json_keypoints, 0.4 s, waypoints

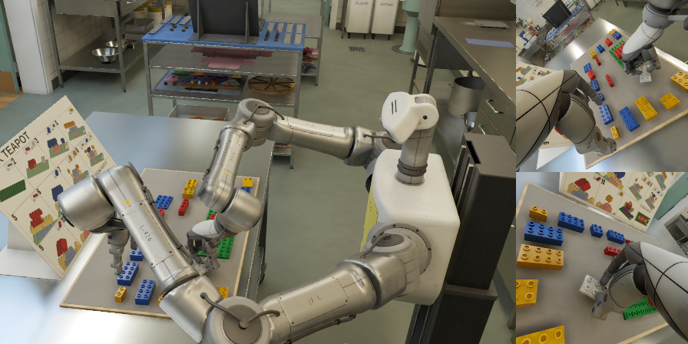R 521 137 887, 0 0 -100, 88 -47 0, 6, tips 17 35 122, 19 65 124, 7 48 69, -11 45 62. L 648 280 1006, 0 0 -100, -7 100 0, 45, tips 12 -9 134, 16 -92 136, 7 -47 80, -11 -44 71. Base. Camera 241 1046 1702, 14 -85 -50, -98 -18 3
{"right": {"points": [521.3, 136.7, 1006.6, 510.0, 143.2, 886.6, 532.9, 130.9, 886.6], "thumb": [17.1, 34.6, 122.0], "index": [18.6, 65.5, 123.5], "middle": [7.2, 48.3, 69.4], "ring": [-10.7, 45.3, 61.6]}, "left": {"points": [647.8, 280.6, 1126.2, 645.3, 312.5, 1006.2, 649.9, 248.1, 1006.3], "thumb": [11.8, -9.0, 134.1], "index": [16.0, -92.4, 135.7], "middle": [6.8, -47.1, 79.8], "ring": [-10.8, -43.9, 71.0]}, "base": [0.0, 0.0, 0.000]}

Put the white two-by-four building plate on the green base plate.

{"right": {"points": [521.4, 100.7, 1007.5, 515.9, 108.7, 887.5, 527.5, 92.4, 887.6], "thumb": [18.1, 44.7, 118.9], "index": [20.5, 55.4, 119.5], "middle": [7.2, 48.9, 68.2], "ring": [-10.7, 46.9, 60.5]}, "left": {"points": [647.8, 280.7, 1126.3, 645.4, 312.7, 1006.2, 649.9, 248.1, 1006.4], "thumb": [11.5, -8.8, 134.0], "index": [15.9, -92.5, 135.7], "middle": [6.1, -47.1, 80.0], "ring": [-10.8, -44.1, 71.1]}}
